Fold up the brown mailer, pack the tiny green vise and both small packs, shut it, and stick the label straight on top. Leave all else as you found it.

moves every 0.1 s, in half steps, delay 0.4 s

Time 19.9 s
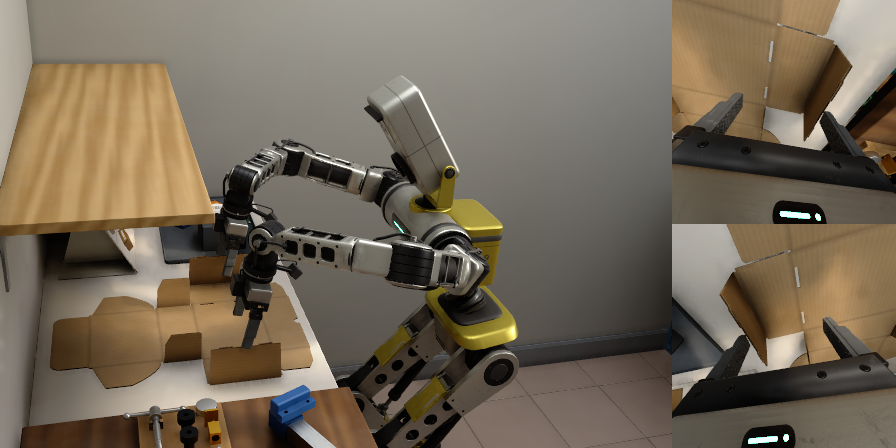C526 R448725654480598492527497404103e479682726 L468725583478598497527503404103e546667559

R599514544510500485467 L606514519498500483467e556510480
R573548522509500489500 L572548523499500484500e527514488
R538576502506500492494 L535576519500500489495e499524490
R512576492 L507574513e485526492
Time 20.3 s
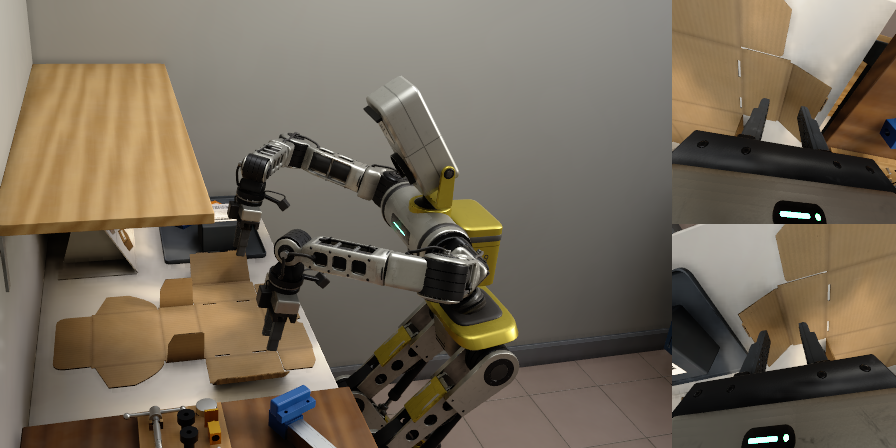C526 R458724671484598492527497404031e482682743 L485724573482598499527503404031e561669551

R502552490 L496554507e482518498
R500526494 L496526504
L499508501
hold
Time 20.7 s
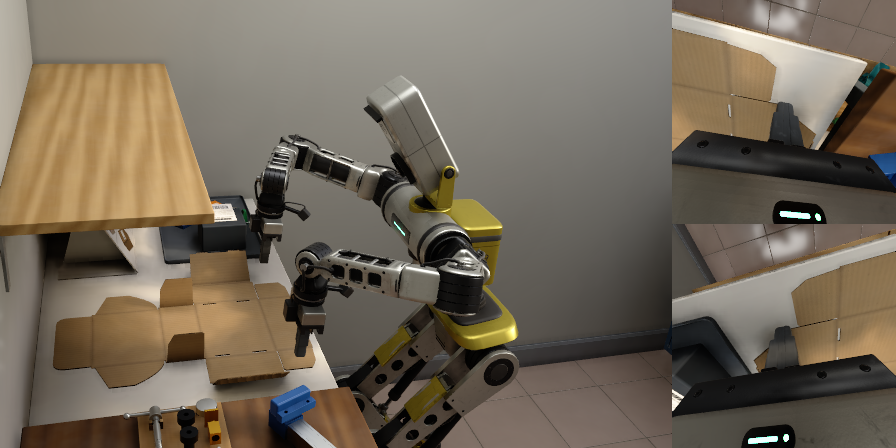C526 R470733675491600497527500404000e483686748 L498733577491600498527500404000e568672547

hold
R503518500 L503518500
R506534500 L507534499e502528490
R506532500 L506532500
R503520500 L503520500
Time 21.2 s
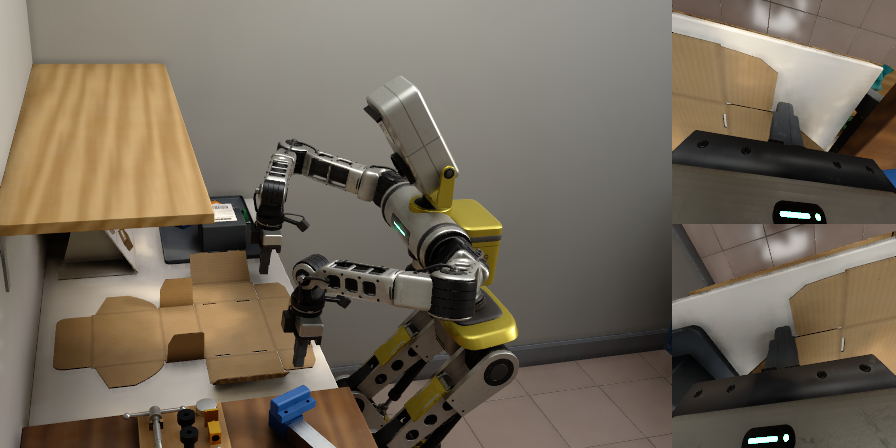C526 R471740673492600497527500404000e482689747 L498740578492600498527500404000e566675547

R502510496 L498510504
R502504493 L497504508
R503502489 L495504513
R503502486 L495502513
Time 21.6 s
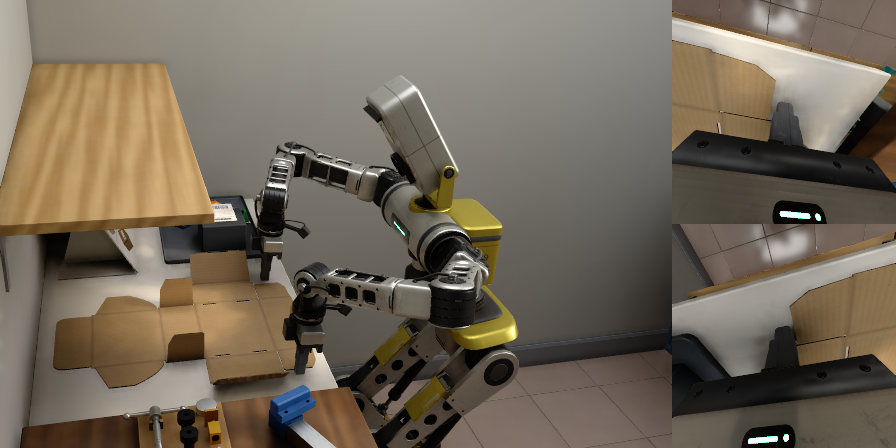C526 R471745673492600497527500404000e481691747 L498745578492600498527500404000e566679545

R502498490 L497498508
R500494494 L497494506501500501500
R502488496490500498500 L498488504510500505500
R503482494479500495500 L498484507521500508500
